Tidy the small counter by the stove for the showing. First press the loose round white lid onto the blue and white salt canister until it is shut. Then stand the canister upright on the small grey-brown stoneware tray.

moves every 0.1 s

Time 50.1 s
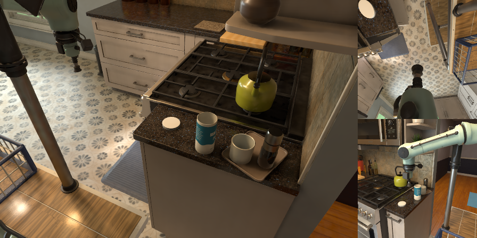C540 R419592425500600500458500409040e399523336

R499499500
R499494499
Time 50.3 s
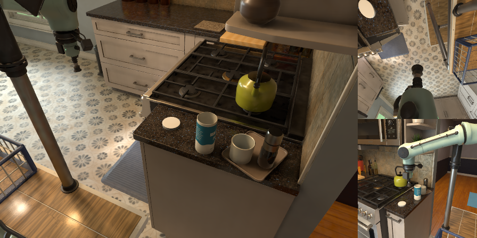C540 R419592425500600500458500409040e399523336

R499487497
R498475495
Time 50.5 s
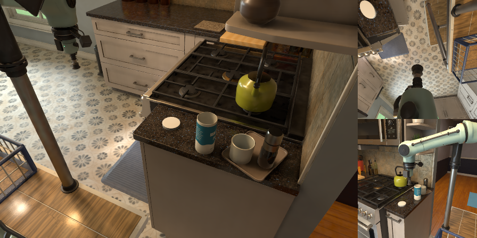C540 R419588425500600500458500409040e399522335

R497463494
R497455492
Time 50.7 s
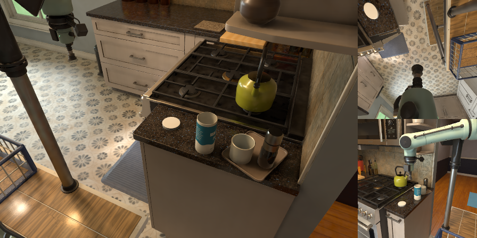C540 R418579423500600500458500409040e401520333

R497451491
R499450490
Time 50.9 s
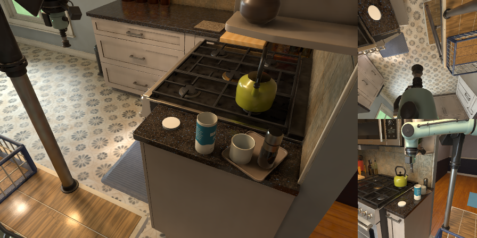C540 R418568421500600500458500409040e402519329

R503450490
R511453488e506496494
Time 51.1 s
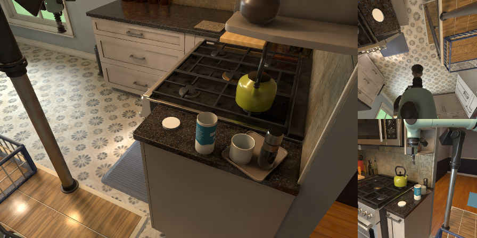C540 R419557419500600500458500409040e404517327

R519457486
R528464484
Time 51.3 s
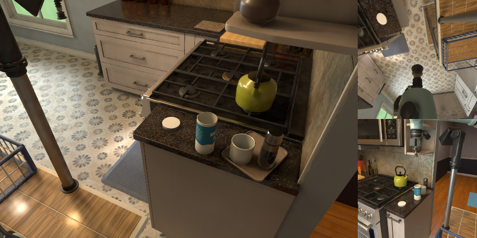C540 R424548415500600500458500409040e406516326

R538474483
R544483483
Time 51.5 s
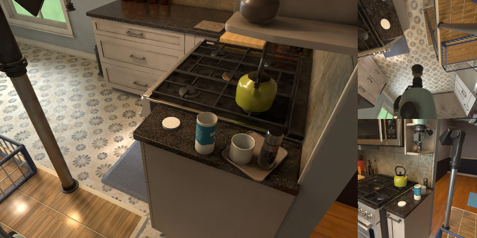C540 R434543412500600500458500409040e409515324

R546492484
R547497484
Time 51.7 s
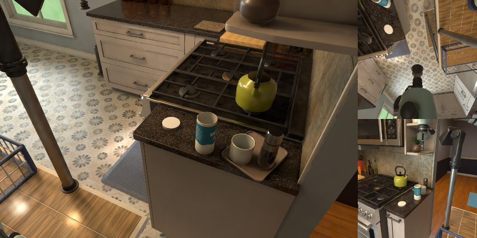C540 R444542408500600500458500409040e413514323

R548499485
R549500487e510501506
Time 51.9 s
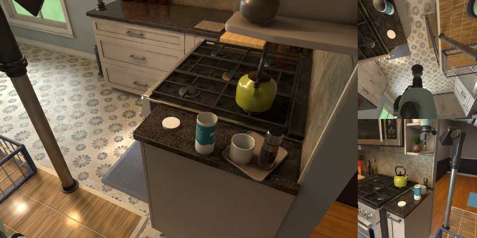C540 R455542405499600500458500409040e416514322

R550500490
R549500496
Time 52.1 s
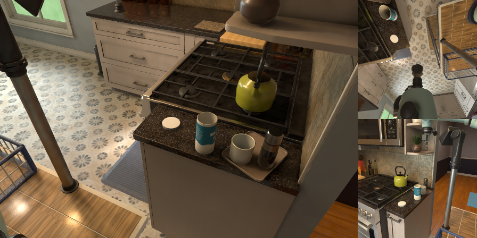C540 R467542403500600500458500409040e418515325

R550500501
R548501506
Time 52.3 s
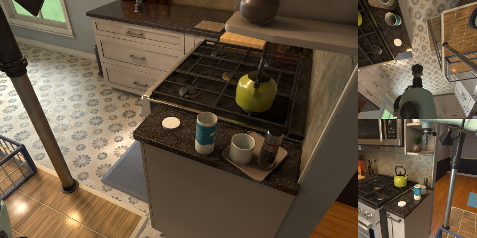C540 R478542404500600500458500409040e422517330

R545502508
R536501507
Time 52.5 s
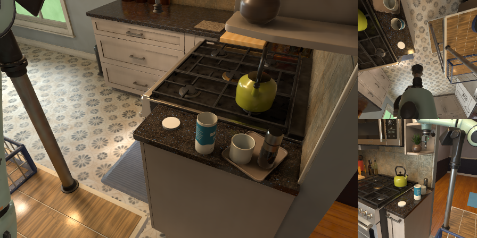C540 R488543405500600500458500409040e428520337

R525500505
R514500502
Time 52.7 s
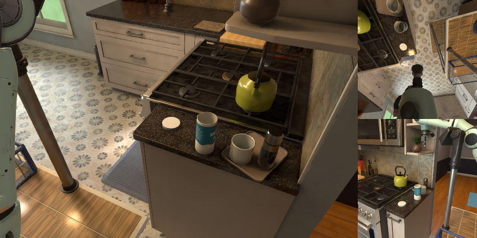C540 R493543406500600500458500409040e432523341

hold
hold
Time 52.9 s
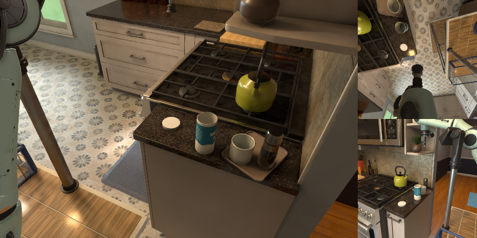C540 R493543406500600500458500409040e433524342

hold
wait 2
R497498499
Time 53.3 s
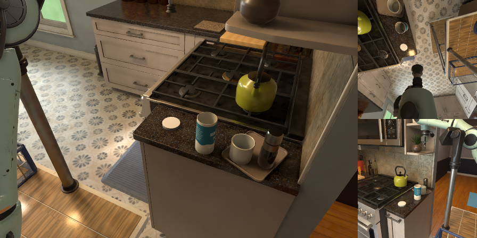C540 R493543406500600500458500409040e433524342

hold
hold
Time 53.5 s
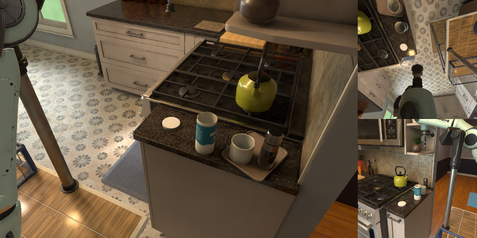C540 R493543406500600500458500409040e432524342

R499499500
R499500500
R501504501499500500500
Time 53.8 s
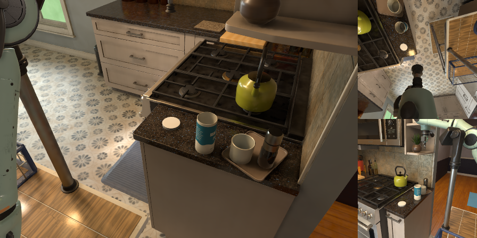C540 R493543407500600500458500409040e432524342

R503511504498499500500
R506519507498499499500e506504506
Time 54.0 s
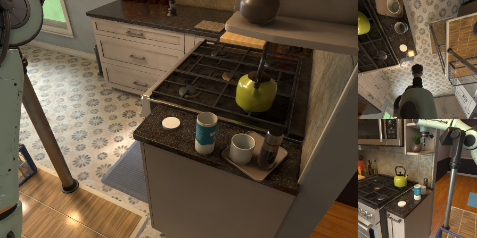C540 R494546408500600498458498409040e433525343

R509526509497498499500e510505505
R512533511496498500500e514507508
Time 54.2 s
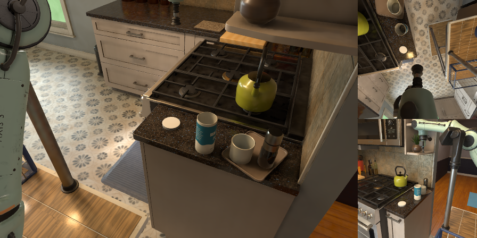C540 R497553410500600495460496409040e435526344

R513542514495498499500e517510510
R514551517493498498500e519513513
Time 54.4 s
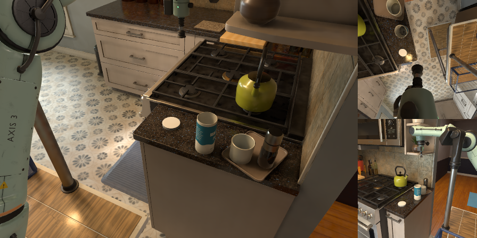C540 R500563414501600491461492408040e439528347

R513560522493499497500e521518518
R512572527493501496500e523524522
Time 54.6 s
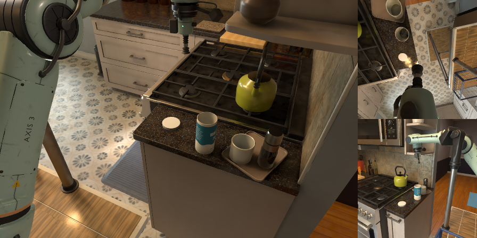C540 R503578419503599485461487409040e444532351

R508580531493501494500e525529524
R504585532494501494500e527533524
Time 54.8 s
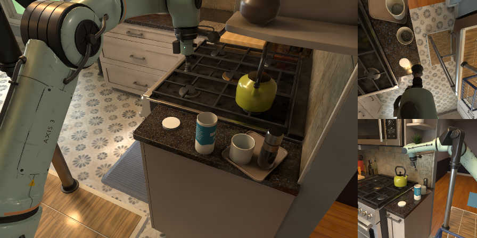C540 R505596426507598479460484410040e449538356

R499586532497500495500e529535522
R494584530500500497500e529536518
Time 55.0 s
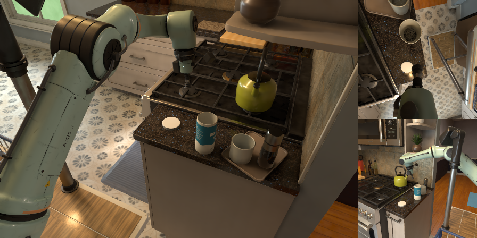C540 R505616433510597477459483410040e456546361

R488578528503500499500e529535514
R483571527506499501500e529534510
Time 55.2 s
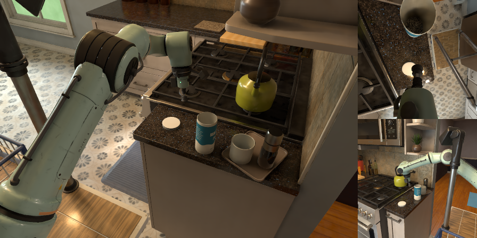C540 R502633440510597479459485410040e462555365

R481561526508500502500e528532507
R479551523509501503500e525530504
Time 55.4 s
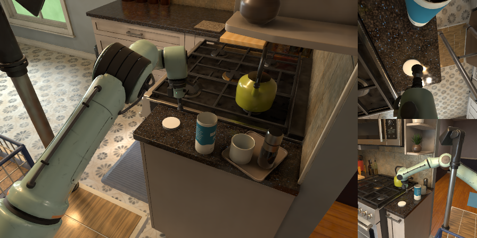C540 R498646445508599485459489409040e468563367

R479540521509501504500e523526501
R480530518509501504500e520523499
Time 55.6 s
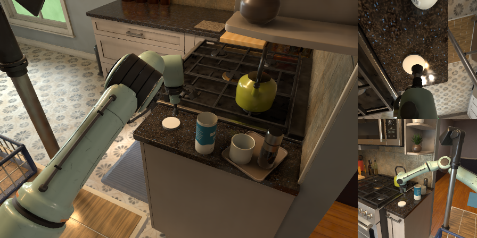C540 R494654450505599491459494409040e473569367

R483521515508501504500e516518498
R487514512507501504500e512514498
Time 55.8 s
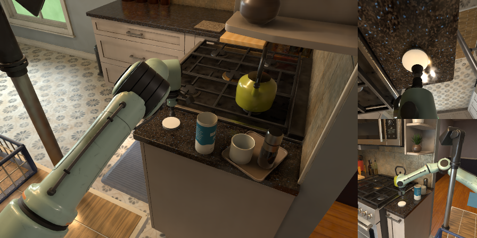C540 R490658453502600496458497409040e477573367

R491508508505501503500e508509499
R496503503e504504499
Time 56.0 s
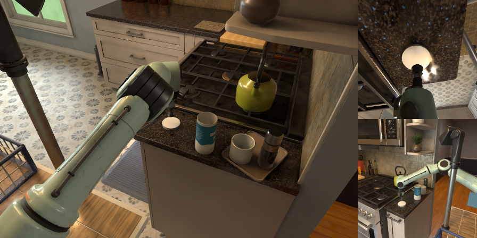C540 R489660455500600499458499409040e479575367

Re502501499
hold
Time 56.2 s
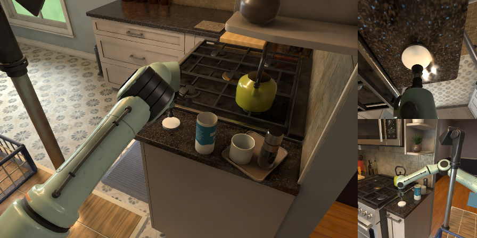C540 R489660455500600500458500409040e479576367

hold
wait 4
R500506500500500500460
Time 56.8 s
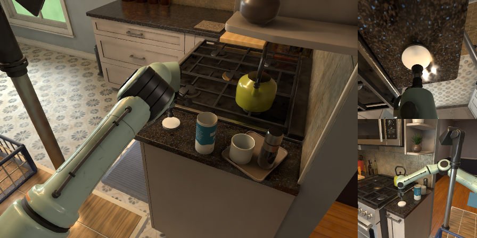C540 R489660455500600500458500409040e479576367

R501514500
R500517500
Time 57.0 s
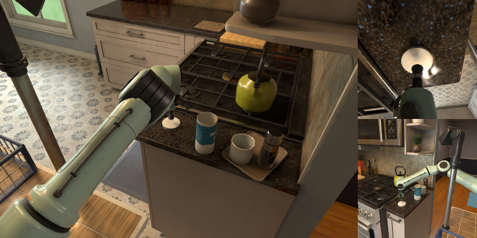C540 R490664455500600500458500409000e479578367

R499516500
R499514500
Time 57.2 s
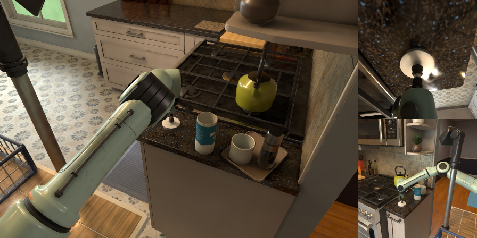C540 R490668455500600499458499409000e479580368

R499510499
R498505499
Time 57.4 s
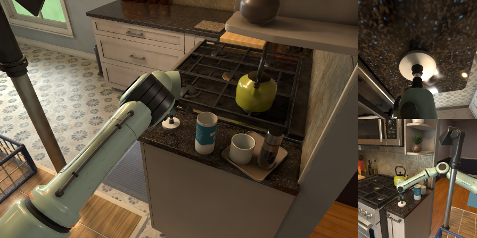C540 R490670455500600500458500409000e479581369

hold
hold
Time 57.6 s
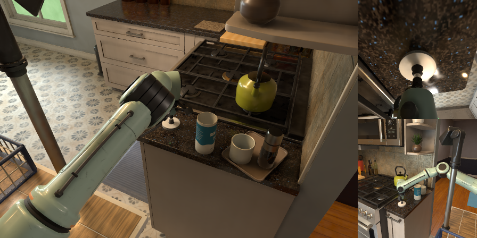C540 R490670455500600500458500409000e479581369

R499493499
R501483497
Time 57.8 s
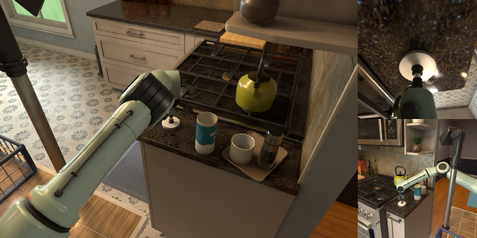C540 R490668455500600500458500409000e479581369

R506469493e505481488
R510459489e507475483
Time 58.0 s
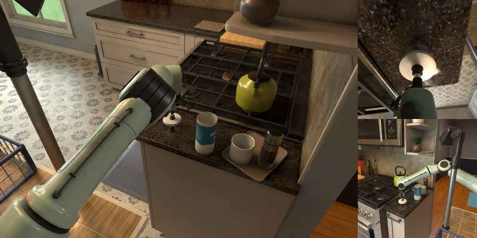C540 R492660453500600500458500409000e480576366

R513455486e507472481
R515454484e506472479
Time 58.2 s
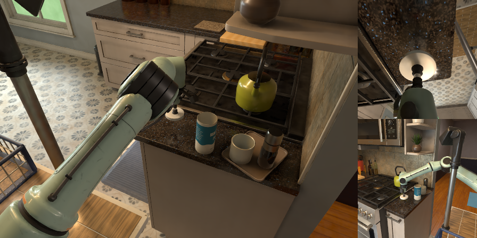C540 R495650450500600500458500409000e482570362

R516453483e505473479
R516453482e504474479
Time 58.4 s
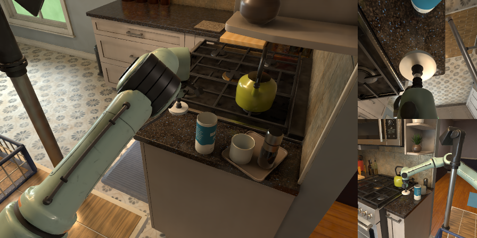C540 R498640446500600500458500409000e483564357

R519458480e505476477
R524465476e507479476
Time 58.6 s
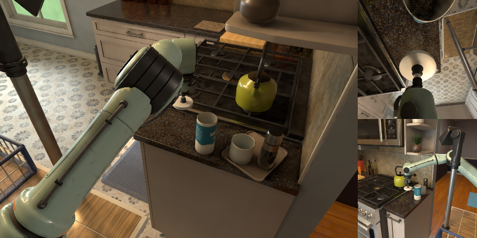C540 R503631441500600500458500409000e484559352

R527477471e510483474
R530488468e513487473
